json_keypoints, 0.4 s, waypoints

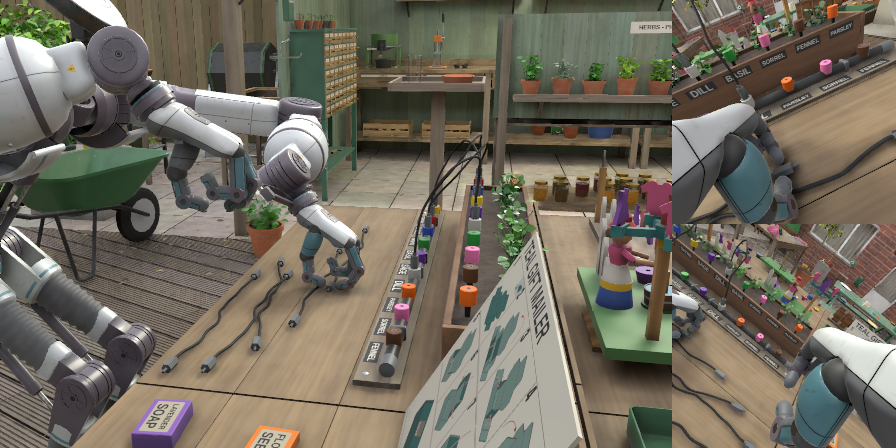R 640 -430 238, 0 0 -100, 99 17 0, 9, tips 24 37 134, 26 80 136, 9 54 93. L 741 -121 1, -2 -22 -98, -100 4 1, 9, tips 24 -37 133, 26 -79 135, 8 -55 93. Base. Camera 1030 -1326 499, -21 94 -28, 98 22 -1
{"right": {"points": [639.8, -430.1, 357.9, 625.5, -432.5, 237.9, 654.3, -427.5, 237.9], "thumb": [24.1, 37.3, 133.8], "index": [25.9, 79.8, 135.6], "middle": [8.8, 54.0, 92.6]}, "left": {"points": [742.5, -95.2, 118.2, 725.9, -120.8, 1.2, 755.3, -122.0, 1.0], "thumb": [24.1, -37.1, 132.6], "index": [26.0, -79.4, 135.1], "middle": [8.0, -54.6, 92.5]}, "base": [0.0, 0.0, 0.000]}

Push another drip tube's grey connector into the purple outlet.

{"right": {"points": [640.2, -430.2, 357.6, 625.6, -432.6, 237.6, 654.9, -427.5, 237.6], "thumb": [24.0, 37.4, 133.8], "index": [25.6, 80.1, 135.5], "middle": [8.8, 54.0, 92.7]}, "left": {"points": [742.7, -95.2, 116.9, 729.6, -121.0, -0.1, 752.2, -121.9, -0.2], "thumb": [24.1, -40.2, 132.6], "index": [26.6, -71.9, 135.2], "middle": [8.0, -54.7, 92.8]}}
